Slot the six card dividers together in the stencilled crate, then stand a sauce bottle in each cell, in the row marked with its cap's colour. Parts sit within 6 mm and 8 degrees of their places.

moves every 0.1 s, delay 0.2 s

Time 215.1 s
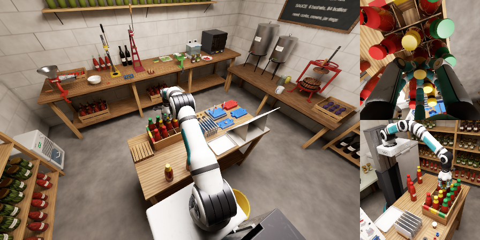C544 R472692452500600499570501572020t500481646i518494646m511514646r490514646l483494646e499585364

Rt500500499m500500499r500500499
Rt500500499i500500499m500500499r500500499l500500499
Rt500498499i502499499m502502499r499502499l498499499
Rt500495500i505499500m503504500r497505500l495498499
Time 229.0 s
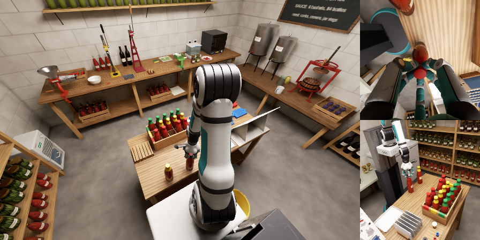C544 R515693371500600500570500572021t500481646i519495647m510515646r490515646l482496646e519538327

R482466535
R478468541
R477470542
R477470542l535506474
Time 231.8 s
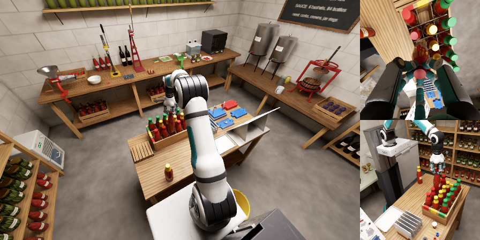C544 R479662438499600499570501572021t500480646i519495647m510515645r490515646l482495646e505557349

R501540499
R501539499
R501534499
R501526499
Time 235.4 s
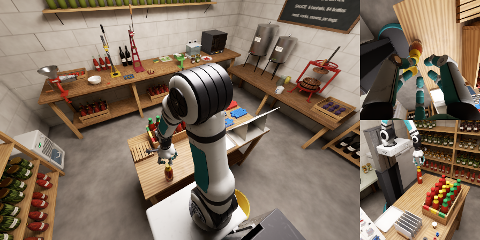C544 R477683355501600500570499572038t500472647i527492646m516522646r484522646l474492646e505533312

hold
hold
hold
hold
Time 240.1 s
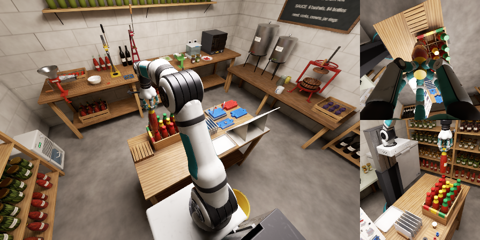C544 R447631424501600499570500571020t500482646i517495646m511515646r489515646l482495646e494551339

R494527518
R497536511
R498534506
R499523503
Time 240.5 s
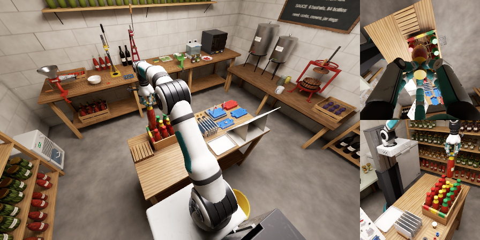C544 R443641435501600499570500571020t500482646i517495646m511515646r489515646l482495646e490562347

R500510501
hold
R502497499
hold
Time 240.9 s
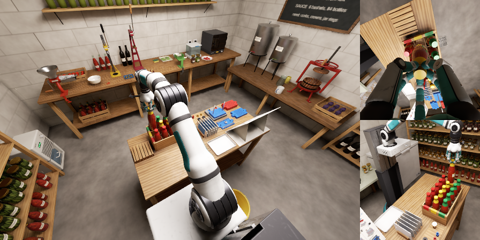C544 R442651437501600500570500571020t500482646i517495646m511515646r489515646l482495646e489565349

hold
hold
hold
R502496498
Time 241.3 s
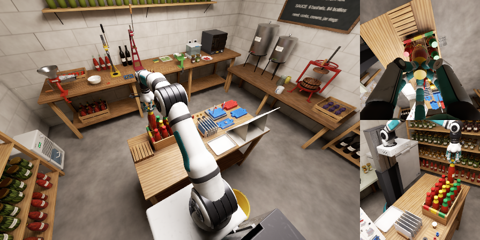C544 R442651437500600500570500571020t500482646i517495646m511515646r489515646l482495646e489565349

hold
hold
hold
R501507500
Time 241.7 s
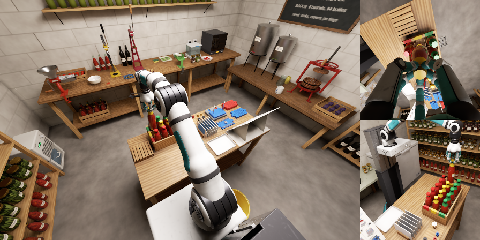C544 R442651437500600500570500571020t500482646i517495646m511515646r489515646l482495646e489565349

R501518499
R501528499
R501531499
R501532499
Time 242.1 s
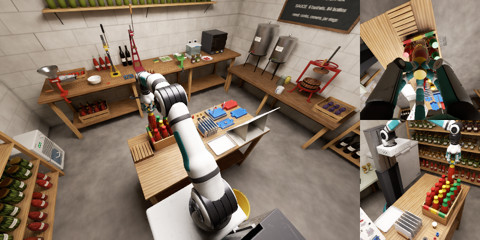C544 R442655437500600500570500571020t500482646i517495646m511515646r489515646l482495646e488566350

R502531499
R502535499
R502540499
R501539499
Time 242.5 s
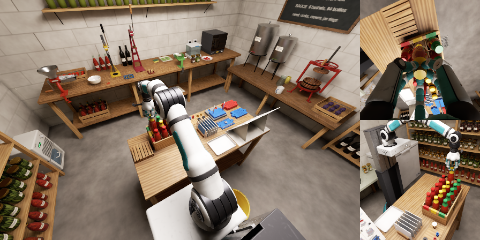C544 R442670437501600500570500571020t500482646i517495646m511515646r489515646l482495646e487571352

R501534500
R501525500t500524484m480473474r518471475l532508475
R502520499t500519489i475508482m484478482r514477483l526506483
R502511499t500507497i491503495m494492495r505492495l509502495
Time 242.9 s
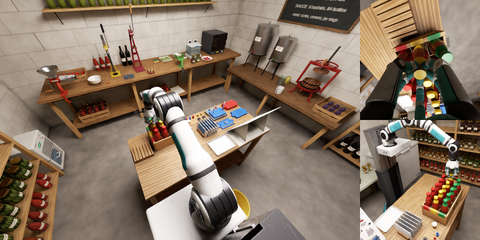C544 R442687437501600500570500571020t500482646i517495646m511515646r489515646l482495646e485579356

R502505499t500499500i501500500m501500500r501500500l500501500
Rm500501500r500501500l499500500
Rm500501500
Rt500500499i500500499m500500499r499501499l500500499
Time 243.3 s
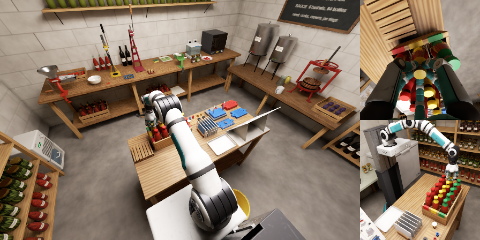C544 R442693437500600500570500571023t500480647i519494647m512516646r489516646l481494646e484582358

Rt500498499i502500499m501502499r498502499l498500499
Rt500495500i504499500m503504500r497504500l495499500
R502498499t500494500i505498500m503505500l494498500
R502495499t500497500m501502501r499502501l498499501
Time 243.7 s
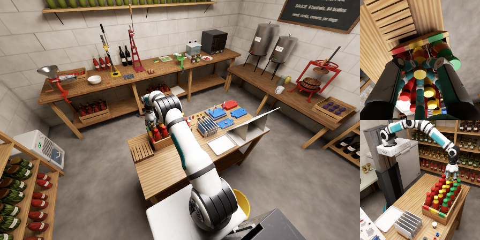C544 R442693437500600500570500571027t500478646i521493646m513517646r487517646l480494646e484583358

R501488500t500497500i504499500m502503500r498503500l497499500
R501480500i502499500r498502500
R504471499l498499500
R508464498
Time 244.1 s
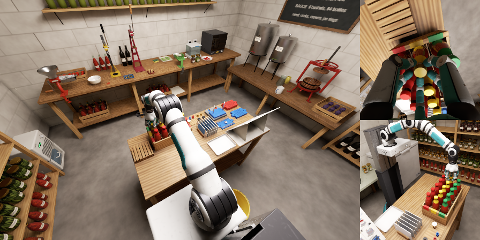C544 R442691437500600500570500571036t500473646i525492646m515521646r485521646l475492646e485580357

R518462499
R529464499
R536467499
R537470498
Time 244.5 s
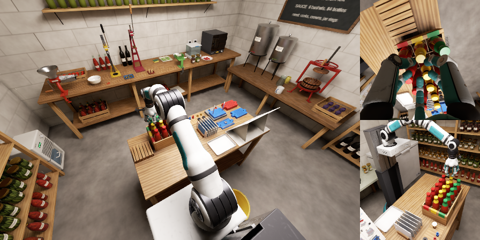C544 R445678437500600500570500571039t500472646i526491646m516522646r484522646l474492646e488573354

R531476498
R522483499
R512490499
hold
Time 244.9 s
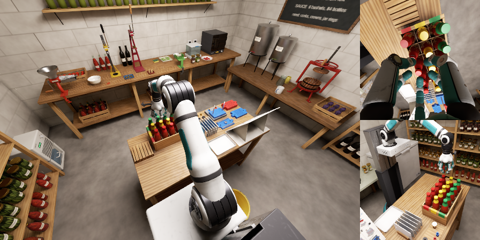C544 R460665437500600500570500571039t500472646i526491646m516522646r484522646l474492646e496561350

hold
hold
hold
hold
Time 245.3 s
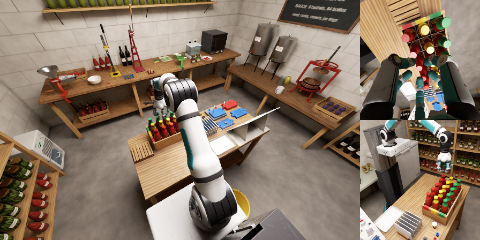C544 R462664436500600500570500571039t500472646i526491646m516522646r484522646l474492646e497560349

hold
hold
hold
hold
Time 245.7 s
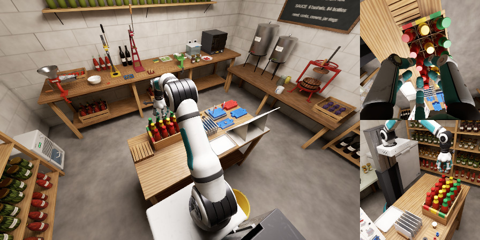C544 R462664436500600500570500571039t500472646i526491646m516522646r484522646l474492646e497560349

hold
hold
hold
hold
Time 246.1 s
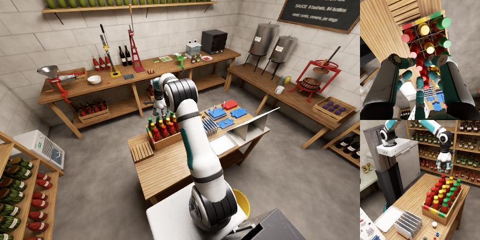C544 R462664436500600500570500571039t500472646i526491646m516522646r484522646l474492646e497560349

done
